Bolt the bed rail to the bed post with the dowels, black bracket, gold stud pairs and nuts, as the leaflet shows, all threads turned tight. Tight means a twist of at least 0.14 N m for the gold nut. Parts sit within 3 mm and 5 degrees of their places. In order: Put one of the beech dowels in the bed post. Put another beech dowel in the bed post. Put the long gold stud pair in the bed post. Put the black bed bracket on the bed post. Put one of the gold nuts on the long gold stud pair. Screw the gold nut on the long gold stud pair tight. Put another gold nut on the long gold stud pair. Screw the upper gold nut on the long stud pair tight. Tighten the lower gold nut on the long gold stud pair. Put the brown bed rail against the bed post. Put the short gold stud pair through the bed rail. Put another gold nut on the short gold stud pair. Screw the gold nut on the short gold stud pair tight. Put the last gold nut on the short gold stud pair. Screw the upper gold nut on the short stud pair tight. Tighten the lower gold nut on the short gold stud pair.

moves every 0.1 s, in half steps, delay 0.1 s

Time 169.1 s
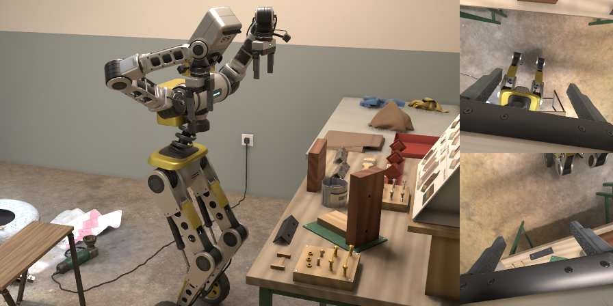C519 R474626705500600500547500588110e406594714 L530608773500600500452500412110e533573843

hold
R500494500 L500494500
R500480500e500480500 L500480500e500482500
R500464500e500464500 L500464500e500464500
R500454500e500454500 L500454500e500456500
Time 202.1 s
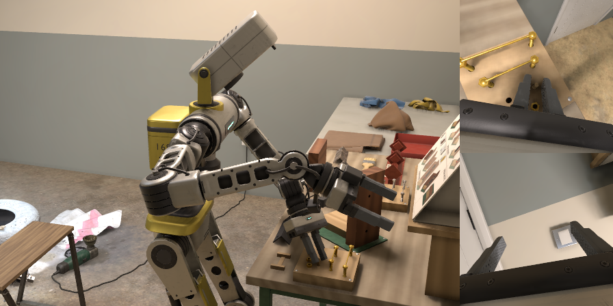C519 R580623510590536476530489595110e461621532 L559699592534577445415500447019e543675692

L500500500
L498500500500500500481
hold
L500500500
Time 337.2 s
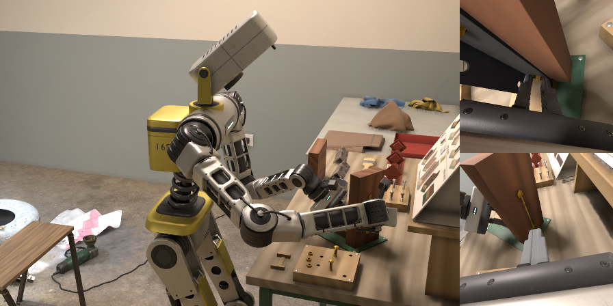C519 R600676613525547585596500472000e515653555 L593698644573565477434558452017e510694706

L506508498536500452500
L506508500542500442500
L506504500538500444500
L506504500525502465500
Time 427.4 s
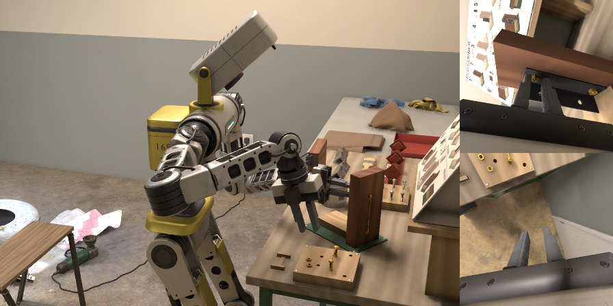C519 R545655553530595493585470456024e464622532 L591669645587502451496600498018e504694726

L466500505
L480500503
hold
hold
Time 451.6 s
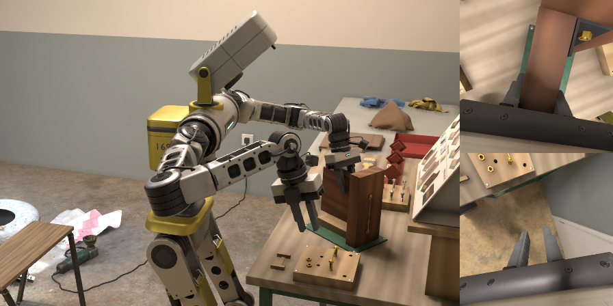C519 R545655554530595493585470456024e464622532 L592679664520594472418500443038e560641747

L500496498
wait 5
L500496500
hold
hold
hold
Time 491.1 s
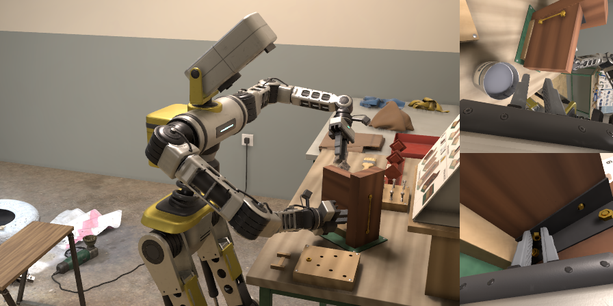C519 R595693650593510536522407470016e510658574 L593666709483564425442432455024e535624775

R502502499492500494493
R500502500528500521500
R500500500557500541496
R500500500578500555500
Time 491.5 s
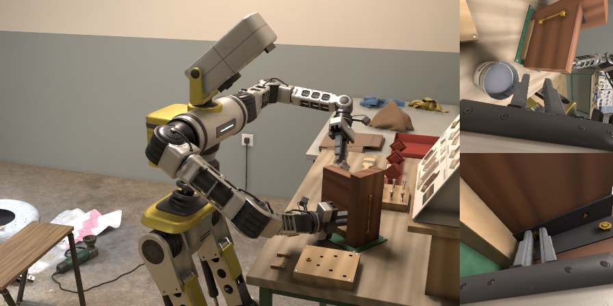C519 R595694650593507535516404478012e511658575 L593666709483564425442432455024e535624775

R500500500589500562496
R500498500583500557500
R500498500568500548500
R500498500538500528500
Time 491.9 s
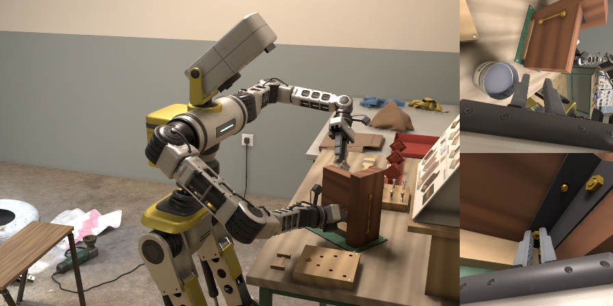C519 R595694649587523544549447431012e507659570 L593666709483564425442432455024e535624775

R500498500508500506510
R498498501472498479504
R503494495442500458500
R501496497421500443500
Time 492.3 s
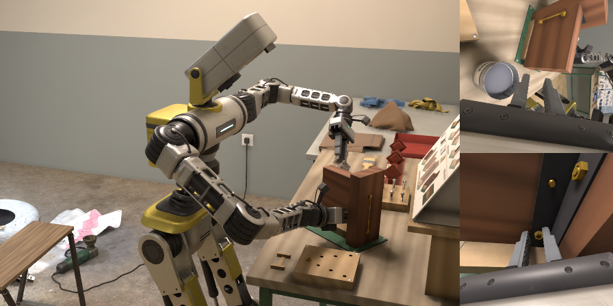C519 R594693650585525547553457427019e506659569 L593666709483564425442432455024e535624776

R499500504411500438500
R500502500416500441500
R501504497432500452500
R501502497462500472500
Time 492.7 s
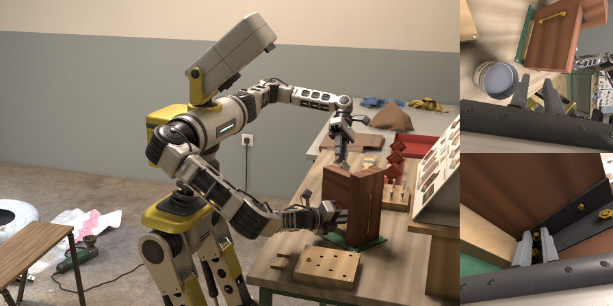C519 R595693650593511536522407470016e510657574 L593666709483564425442432455024e535624775

R502500499494500494493
R500500500533500523500
R499500498560500544500e491496480
R500498500548500533496
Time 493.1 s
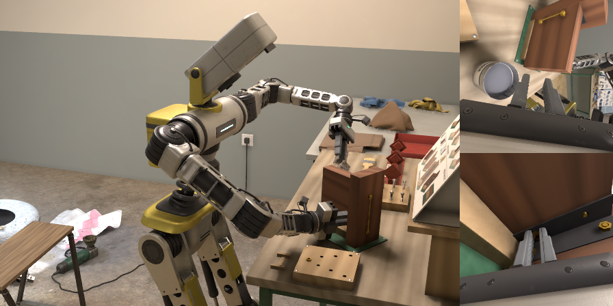C519 R595694650593508535517404476012e511658574 L593666709483564425442432455024e535624775

R500500500519500513496
R500500500
hold
R500500500500500500500
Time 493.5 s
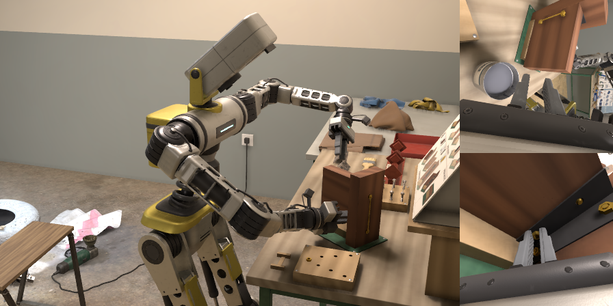C519 R595694650592515537531415457012e510657572 L593666709483564425442432455024e535624775

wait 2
R502500499530500522500
R502500499560500544500
R501500497573500550500
R500500500568500548500
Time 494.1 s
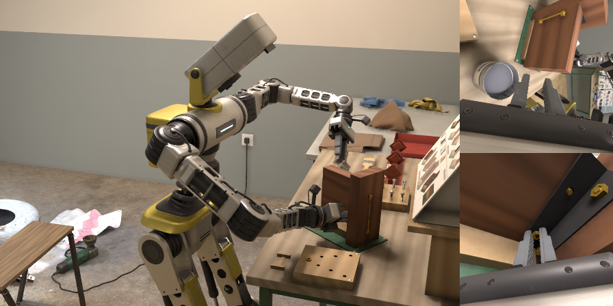C519 R595693649588522543546438436012e509657570 L593666709483564425442432455024e535624775

R500500500543500530500
R500500500511500507510
R500498500473500481504
R503494495442502458500
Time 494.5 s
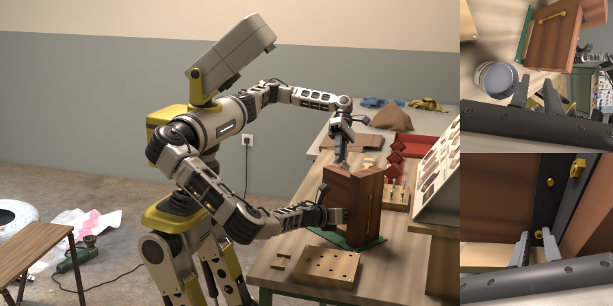C519 R594694650584526548555463425021e506658569 L593666709483564425442432455024e535624775

R500496500421500443500
R497500505411500438500
R501502502416500441500
R503504497432500452500
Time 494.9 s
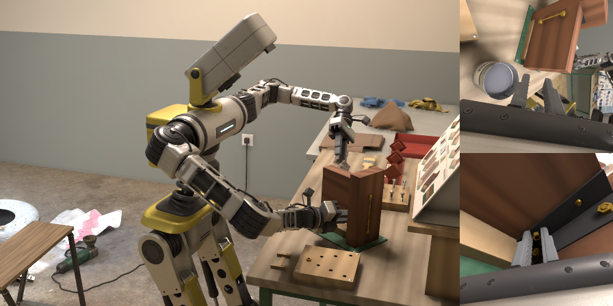C519 R595693650592513536527411463016e510657572 L593666709483564425442432455024e535624775

R501502497462500472500
R500500500492500494493
R500500500528500521500
R499500498557500540500
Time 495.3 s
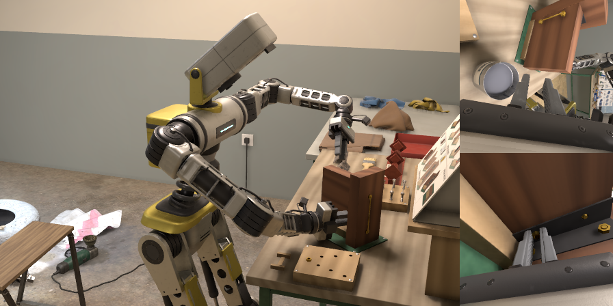C519 R595694650594506534513402483012e512657575 L593666709483564425442432455024e535624775

R501500497578500555496
R501500497589500562500
R500498500583500557496
R500498500568500548500
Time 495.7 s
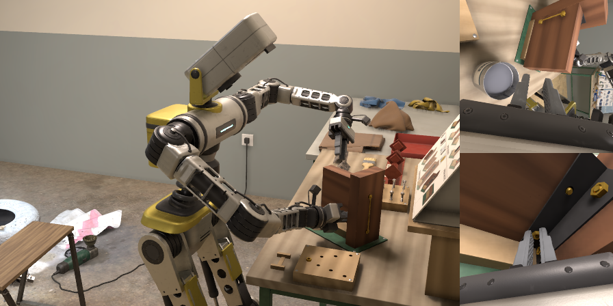C519 R595694649588522543547440435012e508657570 L593666709483564425442432455024e535624775

R500498500538500528500
R500500500508500506510
R500498500472500479504
R501496497442500458500
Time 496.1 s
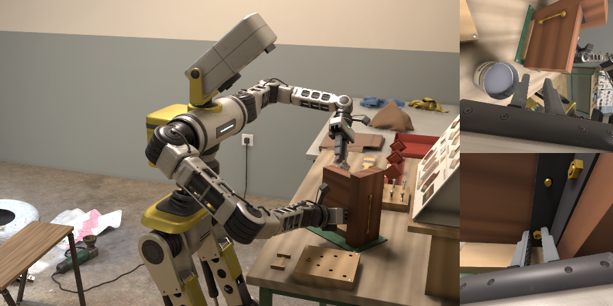C519 R594694650584526548555463425021e507658568 L593666709483564425442432455024e535624775

R503496497421500443500
R497500505411500438500
R500502500418500440500
R501502497434500452500
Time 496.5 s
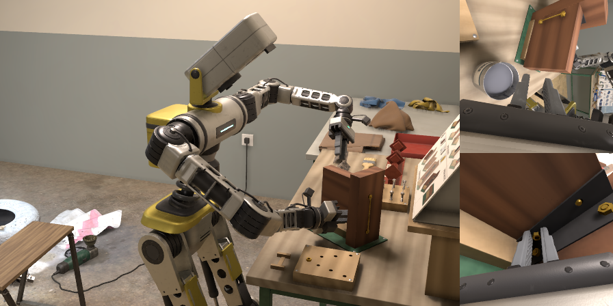C519 R595693650592513537527411463016e510657572 L593666709483564425442432455024e535624775

R501502497462500472500
R500500500490500495493
R502500499527500519500e498494492
R502500499557500540500
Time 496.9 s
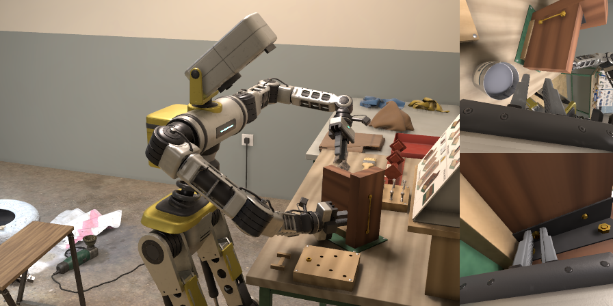C519 R595694650594506535513402483012e512657575 L593666709483564425442432455024e535624775

R501500497579500557496
R501500497589500562500
R500500500582502558496
R500500500568502548500
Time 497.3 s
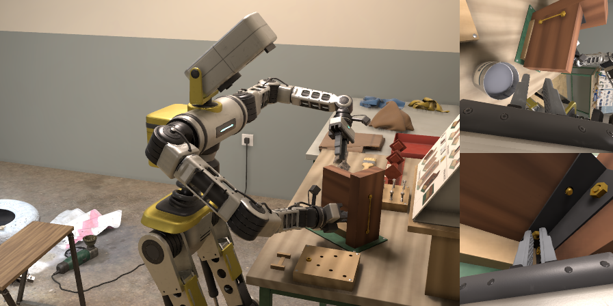C519 R595693649588522543547440435012e509657570 L593666709483564425442432455024e535623775

R500500500540500527500
R500500500510500505510
R500498500473500481504
R503494495443500459500
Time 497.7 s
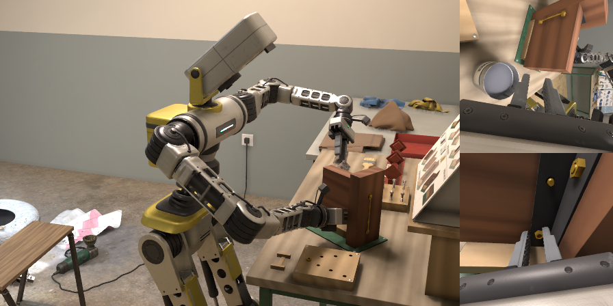C519 R594694650584526548554463425021e507658569 L593666709483564425442432455024e535624775

R503494497421500443500
R499500504410500436500
R501502502416500441500
R501502497432500452500
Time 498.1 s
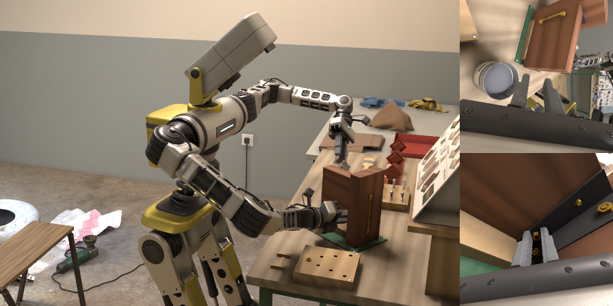C519 R595693650592513536527411463016e511656572 L593666709483564425442432455024e535623775

R501502496462500472500
R500500500494500494493
R500502500533500525500
R500500500560500544500
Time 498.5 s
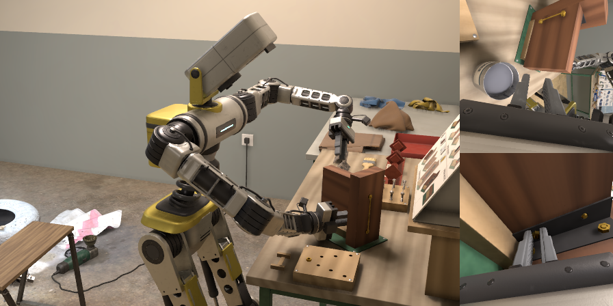C519 R595694650594506535513403482012e512656575 L593666709483564425442432455024e535623775

R500498500548500533496
R500500500519500513500
R500500500503500503496
R500500500500500500500
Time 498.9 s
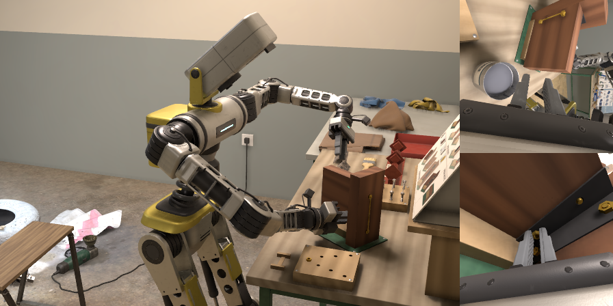C519 R595694649592515537531415457012e510656572 L593666709483564425442432455024e535623775

hold
R500500500
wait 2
R500500500530500522500
R502500499560500542500
R501500497573500550500
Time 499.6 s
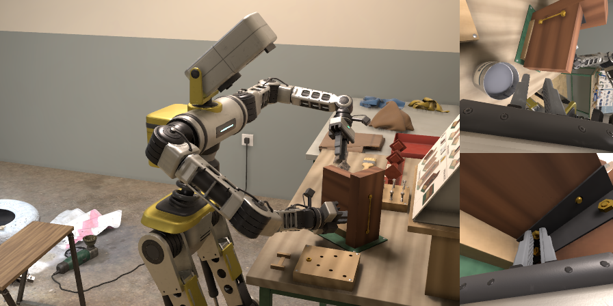C519 R595694650591517539536421450012e510656572 L593666709483564425442432455024e535623775

R501500497568500548500
R500498500543500530500
R500498500511500507510
R500498500473500481505
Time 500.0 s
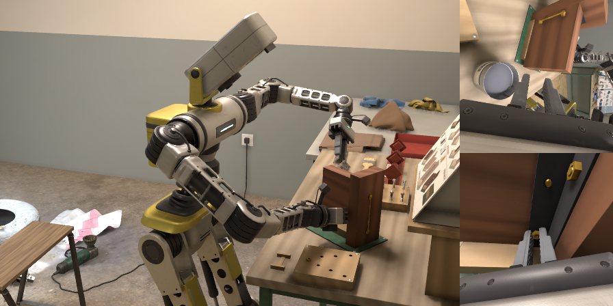C519 R595693649583526549555465424012e507657568 L593666709483564425442432455024e535623775

R504494494442502458500
R503496497420500442500
R499500503410500436500
R500502500417500443500e526490527
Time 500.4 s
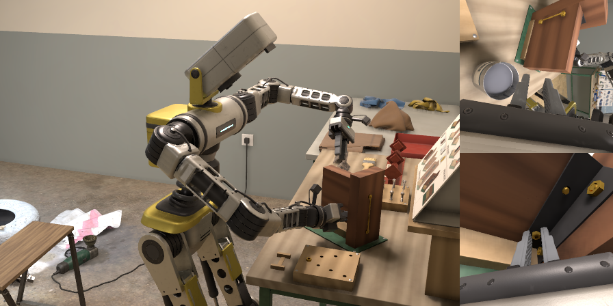C519 R595693650589519541541429443017e509656571 L593666709483564425442432455024e535623775

R502502499432500452500
R501500497462500472500
R500500500492500494492
R499500498527500519500
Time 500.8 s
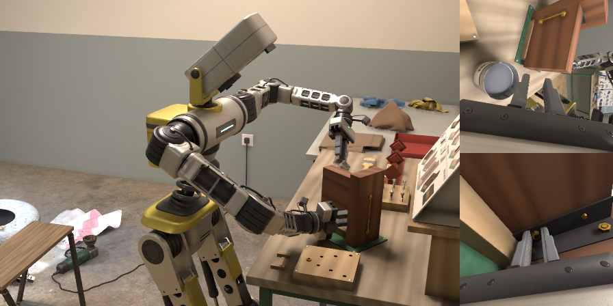C519 R595694650594505535511402485017e513655576 L593666709483564425442432455024e535624775

R502500499557500541500
R501500497579500557496
R501500497589500562500
R502500499582500558496
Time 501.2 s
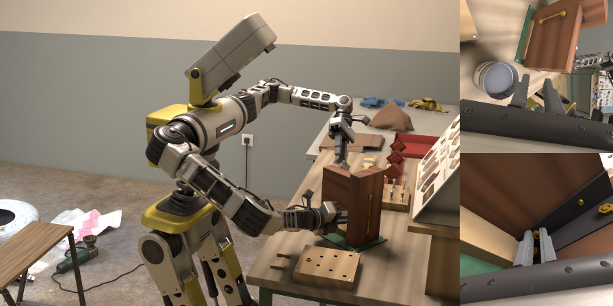C519 R595694649591516539535419453012e511656572 L593666709483564425442432455024e535624775

R500498500568502548500
R500498500540502527500
R500500500508500506510
R500500500473500481504
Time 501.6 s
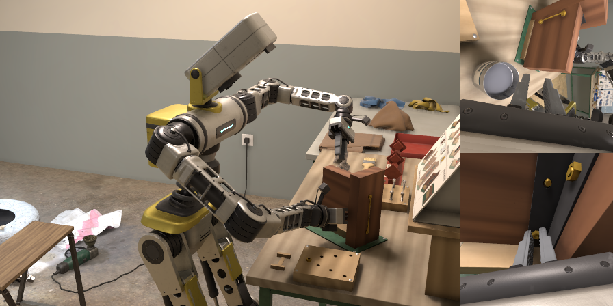C519 R595693649584526548555465424012e507657568 L593666709483564425442432455024e535624775

R500496500443500459500
R499498503421500443500
R497500505413500438500
R500502500418500442500
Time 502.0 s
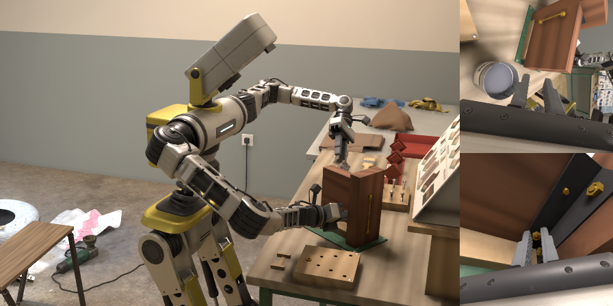C519 R595693650590519540541428443016e510655571 L593666709483564425442432455024e535624775

R503502497432500452500
R503502497460500473500
R500502500492500494493
R499500498528500521500
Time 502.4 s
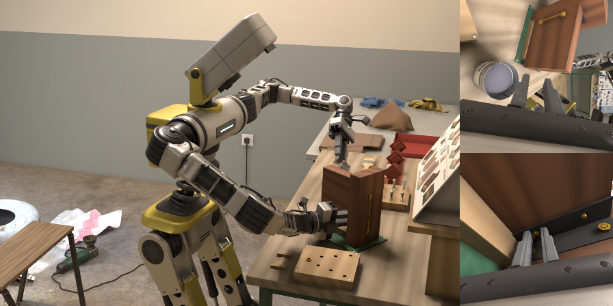C519 R595694650594505534510402486016e513655576 L593666709483564425442432455024e535624775

R499500498557500541500e489496480
R502500499578500555496
R502500499589500562500
R499500498582500560496
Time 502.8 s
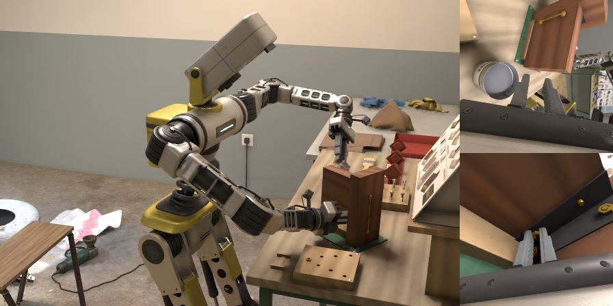C519 R595694649591516538534419453012e511655572 L593666709483564425442432455024e535623775

R500498500568500548500
R500498500540500525500
R499500498508500506510
R500500500473500481504
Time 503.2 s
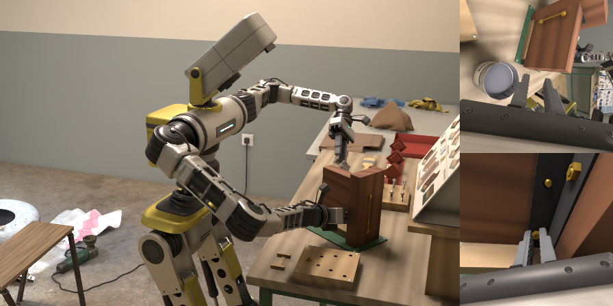C519 R595693649583526549555465424012e507656568 L593666709483564425442432455024e535623775

R504494494442502458500
R498496501421500443500
R497500503411500438500
R501504502418500442500
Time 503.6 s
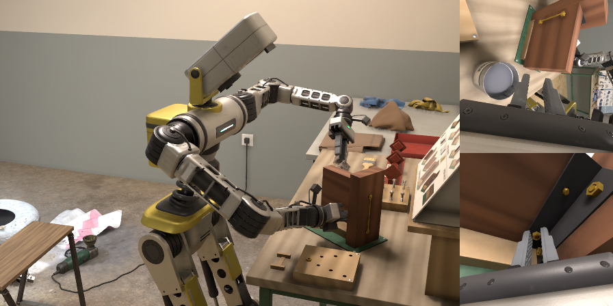C519 R595693649589519540541429443016e510655571 L593666709483564425442432455024e535623775

R503504497432500452500
R501502497462500472500
R500500500492500496493
R500502500533500525500
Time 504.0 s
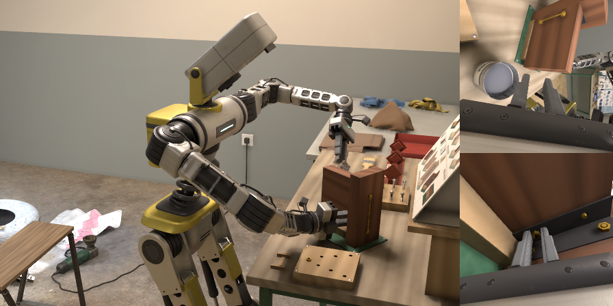C519 R595693649594505534510402485016e514654576 L593666709483564425442432455024e535623775

R500498500562500543500
R500500500548500533496
R500500500519500513496
hold
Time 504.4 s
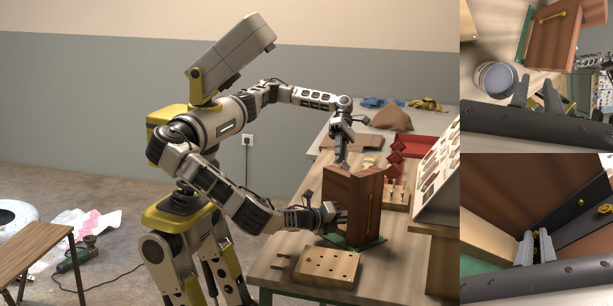C519 R595694649592514537530414458012e511655573 L593666709483564425442432455024e535623775

hold
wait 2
R502500499529500520500
R502500499560500542500
R502498499573500552500
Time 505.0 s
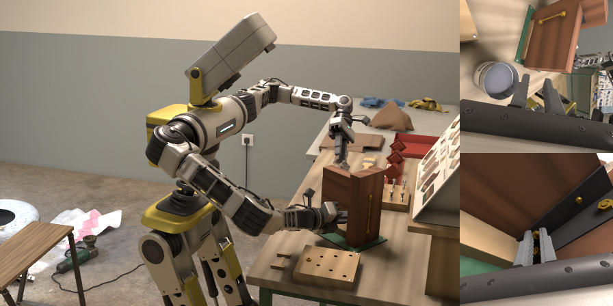C519 R595694649591517539536421450012e511655572 L593666709483564425442432455024e535623775

R500498500568500548500
R500500500543500528500
R502500499511500507510
R500500500473500481504
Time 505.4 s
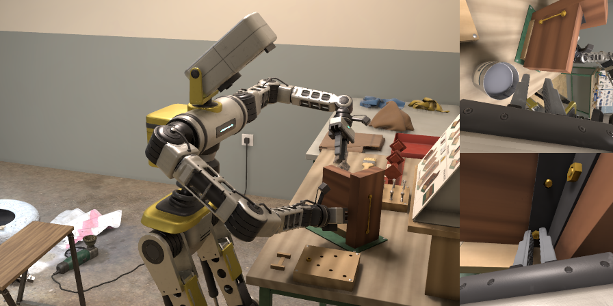C519 R595693649584526548555465424012e507656568 L593666709483564425442432455024e535623775

R504494494443502459500
R503494497421500443500
R499500503410498436500
R500502500418500440500e524492530
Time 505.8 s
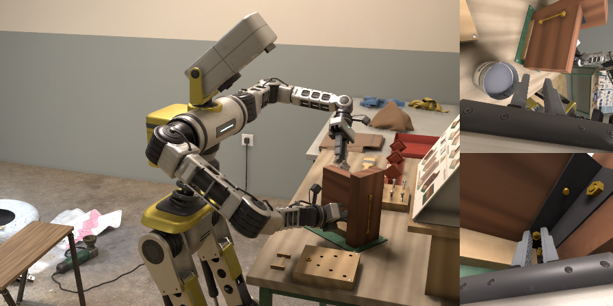C519 R595693650589520540541429443016e510654571 L593666709483564425442432455024e535623775

R501502497434500452500
R501502497462500472500
R502502499490500495493
R501500502528500521500
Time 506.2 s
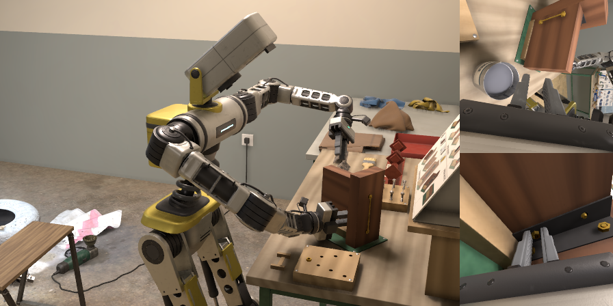C519 R595693649594504535510402485016e514654576 L593666709483564425442432455024e535624775

R500500500557500541500
R499500498578500555496
R500500500589500562500
R500498500582500560496
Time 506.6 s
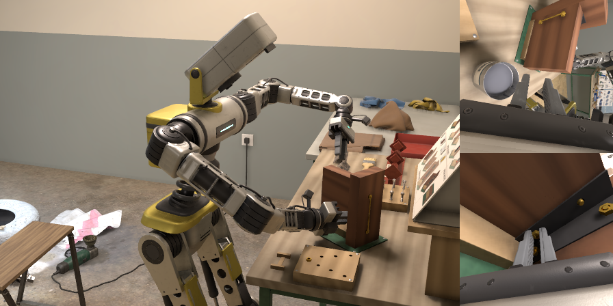C519 R595694649591516538534419453012e512654572 L593666709483564425442432455024e535624775

R500498500568500548500
R500498500540500525500
R501500497508500506510
R500498500473500481504
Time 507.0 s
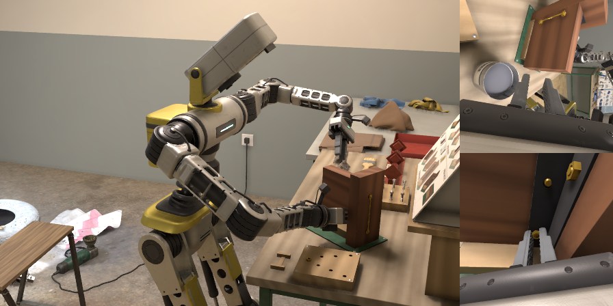C519 R595693649584526549555465424012e508656568 L593666709483564425442432455024e535624775

R501494497442502458500
R503494497420500441500
R499502503411500438500
R500502500418500442500
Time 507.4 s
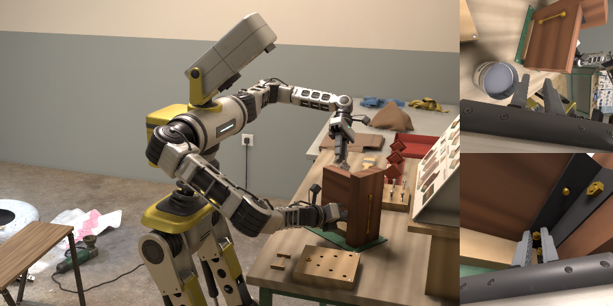C519 R595693650589519541541429443016e511654571 L593666709483564425442432455024e535624775

R501502497432500452500
R501502497460500473500
R502502499492500494493
R500500500527500519500
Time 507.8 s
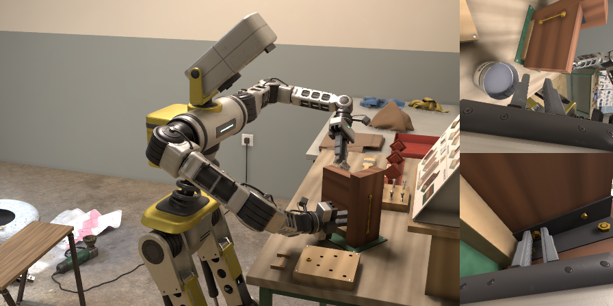C519 R595694649594505534511402486016e514653576 L593666709483564425442432455024e535624775

R500500500557500541500
R501500497579500557496e485498471
R500498500589500562496
R500498500582500558500
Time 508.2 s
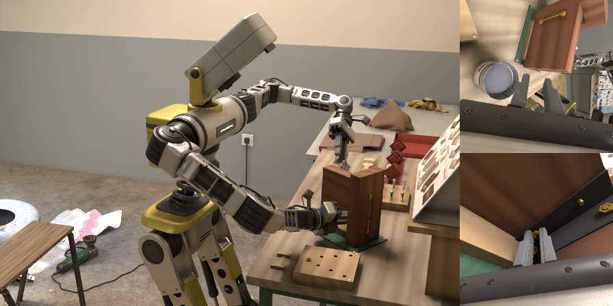C519 R595694649591516538534419453012e512654572 L593666709483564425442432455024e535624775

R500498500567500546500
R499500498540500527500
R501500497508500506510
R500498500472500479504
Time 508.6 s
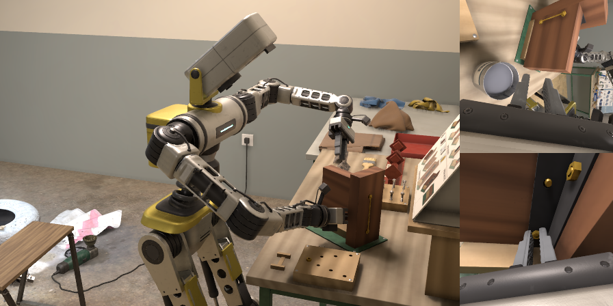C519 R595693649583526549555465424012e508655568 L593666709483564425442432455024e535624775

R503494495442502458500
R498498501421500443500
R499500504411500438500
R501502502417500443500
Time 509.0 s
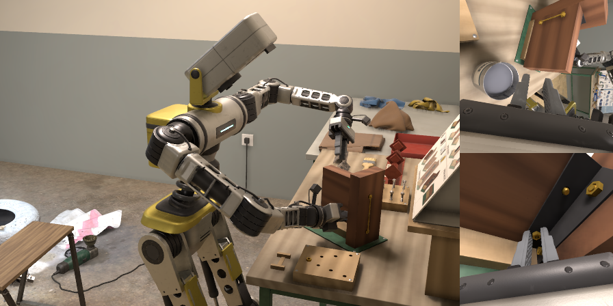C519 R595693649590519540541429443016e511653571 L593666709483564425442432455024e535624775

R503502497432500452500
R501502497462500472500
R499502498492500494493
R500502500533500523500
